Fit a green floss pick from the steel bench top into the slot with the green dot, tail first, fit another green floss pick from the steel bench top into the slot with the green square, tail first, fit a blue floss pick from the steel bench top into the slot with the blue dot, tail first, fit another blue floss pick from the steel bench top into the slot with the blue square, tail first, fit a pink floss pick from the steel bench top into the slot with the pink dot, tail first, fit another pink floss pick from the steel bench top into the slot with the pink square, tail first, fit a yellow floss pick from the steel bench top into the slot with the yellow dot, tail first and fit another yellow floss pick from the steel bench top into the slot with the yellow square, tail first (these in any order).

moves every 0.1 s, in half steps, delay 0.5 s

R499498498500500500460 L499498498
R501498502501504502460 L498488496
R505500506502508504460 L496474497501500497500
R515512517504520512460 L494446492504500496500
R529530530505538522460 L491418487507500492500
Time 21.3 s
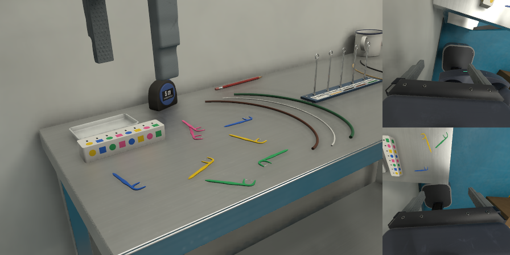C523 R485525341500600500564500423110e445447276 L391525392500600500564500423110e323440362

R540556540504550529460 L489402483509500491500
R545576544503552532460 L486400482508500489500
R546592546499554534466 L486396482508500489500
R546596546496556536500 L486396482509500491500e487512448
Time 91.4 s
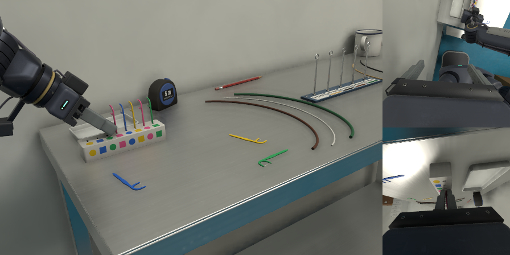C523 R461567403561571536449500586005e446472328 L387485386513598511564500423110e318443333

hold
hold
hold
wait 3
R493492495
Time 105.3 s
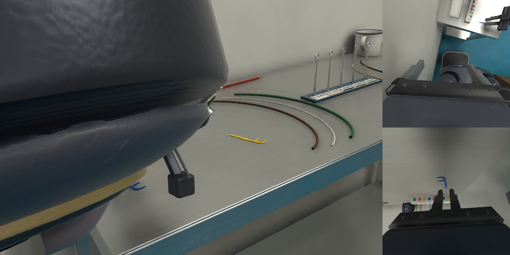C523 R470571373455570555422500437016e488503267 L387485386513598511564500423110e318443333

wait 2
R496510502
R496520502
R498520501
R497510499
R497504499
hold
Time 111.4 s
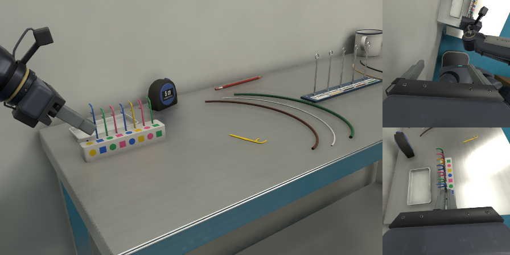C523 R454564398561571536551500414005e442468327 L387485386513598511564500423110e318443333

hold
hold
R499500498500500500511
hold
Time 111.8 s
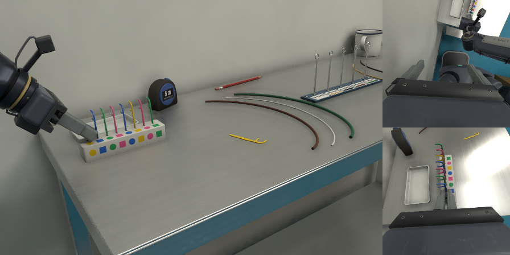C523 R454567398561571536551500414005e442469328 L387485386513598511564500423110e318443333

hold
hold
hold
hold
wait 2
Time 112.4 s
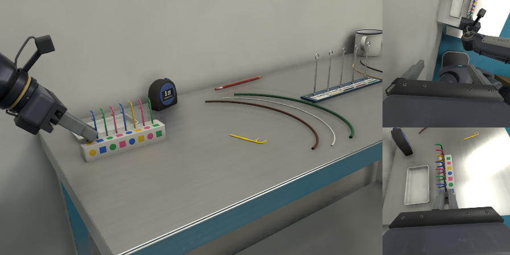C523 R454567398561571536550500414015e442469329 L387485386513598511564500423110e318443333

R493492495500500500515
R487480491
R484458490
R486442489
R498432492
R514434497498498501500
R541450502496496502500
R563472504496494504500e540498464
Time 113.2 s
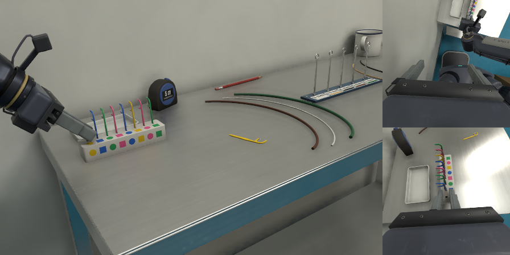C523 R452564397561571536550500414018e441467327 L387485386513599511564500423110e318443333

R589490507495490507500
R607496508493488508500
R621498508493488508500
R625498508493486508500
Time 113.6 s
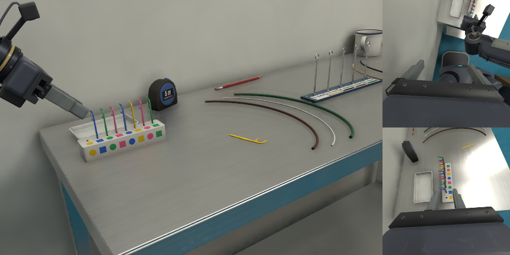C523 R452553396561571536551500414031e441461320 L387485386513598511564500423110e318443333

R625498508493486508500
R625496508494486510500
R623498509494486510500e563558484
R626498510493486508500e563570491
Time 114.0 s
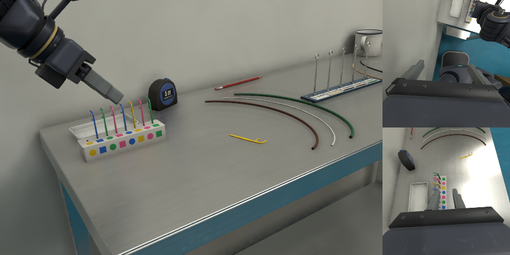C523 R472549398554576536557498418031e453463311 L387485386513598511564500423110e318443333

R619506509495486507500
R610514509495486507500
R590540506496488504500
R567566504497490504500
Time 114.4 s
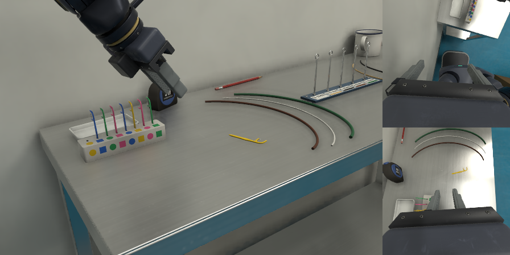C523 R495549400546581537564498423031e462469308 L387485386513598511564500423110e318443333

R541582502
R521580503500498500500
R509558500
R502532499
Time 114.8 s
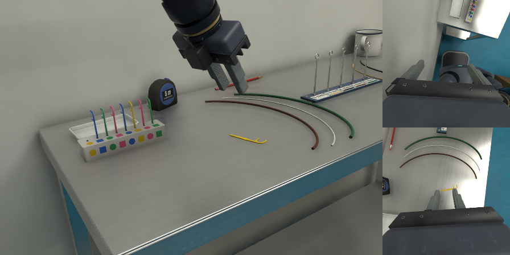C523 R523552402536586537572500431031e475489309 L387485386513598511564500423110e318443333

R499512498
hold
hold
hold
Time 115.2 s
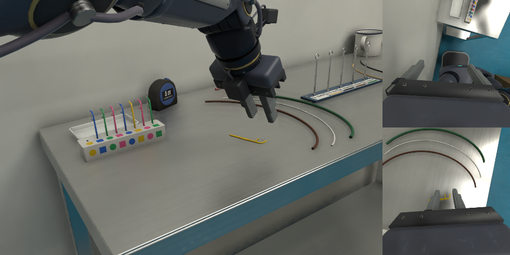C523 R531567403533587537574500433031e478499312 L387485386513598511564500423110e318443332

hold
hold
hold
hold
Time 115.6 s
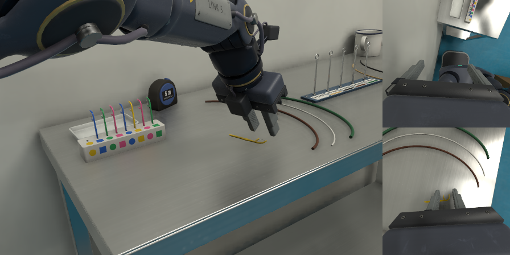C523 R531571403534587537574500433031e478501313 L387485386513598511564500423110e318443332

R497510499
R497520499
R497520499
R500510500
hold
R499500498
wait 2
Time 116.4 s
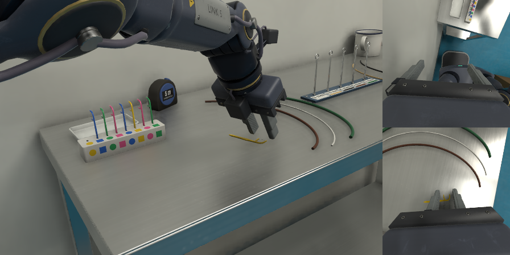C523 R531573403533587537574500433031e478502313 L387485386513598511564500423110e318443333

R499500498500498500469
hold
hold
hold
hold
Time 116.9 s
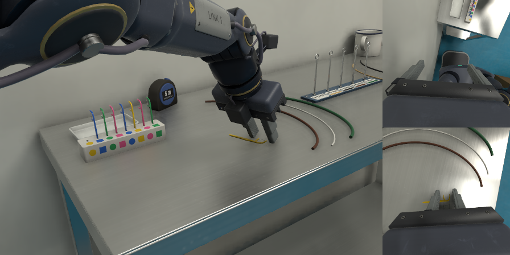C523 R531575403534586537574500433031e478503313 L387485386513598511564500423110e318443333

hold
hold
hold
R498496501
